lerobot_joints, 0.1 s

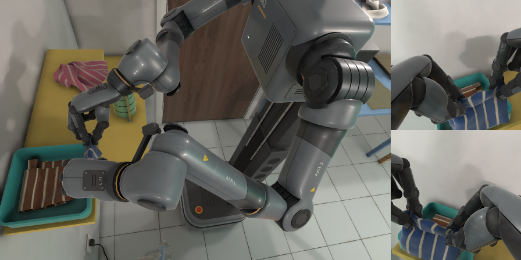R joints 51 12 -58 97 7 -71 87, 580 187 536, 19 45 -87, 98 1 22, 0, tips 17 34 125, 24 50 125, 6 51 125, -14 42 56. L joints 8 35 6 123 49 -71 28, 577 266 539, 20 -46 -87, -98 -1 -22, 0, tips 16 -35 125, 24 -51 125, 6 -51 125, -14 -43 57. Torso joints 941. Base. Camera 456 503 1026, -21 -53 -82, -97 18 14
{"right_j1.pos": 51.4, "right_j2.pos": 12.1, "right_j3.pos": -58.1, "right_j4.pos": 97.4, "right_j5.pos": 7.4, "right_j6.pos": -71.3, "right_j7.pos": 87.2, "right_grip.pos": 0, "right_thumb_x.pos": 16.6, "right_thumb_y.pos": 34.5, "right_thumb_z.pos": 124.9, "right_index_x.pos": 23.7, "right_index_y.pos": 49.9, "right_index_z.pos": 124.7, "right_middle_x.pos": 5.6, "right_middle_y.pos": 50.8, "right_middle_z.pos": 124.5, "right_ring_x.pos": -13.5, "right_ring_y.pos": 42.5, "right_ring_z.pos": 56.4, "left_j1.pos": 7.6, "left_j2.pos": 35.0, "left_j3.pos": 5.9, "left_j4.pos": 123.1, "left_j5.pos": 48.8, "left_j6.pos": -71.1, "left_j7.pos": 27.7, "left_grip.pos": 0, "left_thumb_x.pos": 16.1, "left_thumb_y.pos": -34.9, "left_thumb_z.pos": 124.5, "left_index_x.pos": 23.8, "left_index_y.pos": -50.9, "left_index_z.pos": 125.1, "left_middle_x.pos": 5.6, "left_middle_y.pos": -50.8, "left_middle_z.pos": 124.6, "left_ring_x.pos": -13.5, "left_ring_y.pos": -42.5, "left_ring_z.pos": 56.5, "t1.pos": 941.1, "forward.pos": 0.0, "left.pos": 0.0, "turn_left.pos": 0.0}

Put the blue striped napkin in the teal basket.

{"right_j1.pos": 53.3, "right_j2.pos": 12.8, "right_j3.pos": -58.6, "right_j4.pos": 95.1, "right_j5.pos": 11.1, "right_j6.pos": -70.1, "right_j7.pos": 87.7, "right_grip.pos": 0, "right_thumb_x.pos": 20.9, "right_thumb_y.pos": 70.8, "right_thumb_z.pos": 108.8, "right_index_x.pos": 22.7, "right_index_y.pos": 32.4, "right_index_z.pos": 116.9, "right_middle_x.pos": 5.6, "right_middle_y.pos": 37.5, "right_middle_z.pos": 116.4, "right_ring_x.pos": -13.4, "right_ring_y.pos": 42.0, "right_ring_z.pos": 56.8, "left_j1.pos": 9.6, "left_j2.pos": 35.4, "left_j3.pos": 4.6, "left_j4.pos": 120.2, "left_j5.pos": 49.1, "left_j6.pos": -71.9, "left_j7.pos": 27.9, "left_grip.pos": 0, "left_thumb_x.pos": 20.6, "left_thumb_y.pos": -69.8, "left_thumb_z.pos": 108.7, "left_index_x.pos": 22.8, "left_index_y.pos": -32.5, "left_index_z.pos": 116.9, "left_middle_x.pos": 5.6, "left_middle_y.pos": -36.5, "left_middle_z.pos": 115.9, "left_ring_x.pos": -13.4, "left_ring_y.pos": -42.1, "left_ring_z.pos": 56.8, "t1.pos": 941.8, "forward.pos": 0.0, "left.pos": 0.0, "turn_left.pos": 0.0}
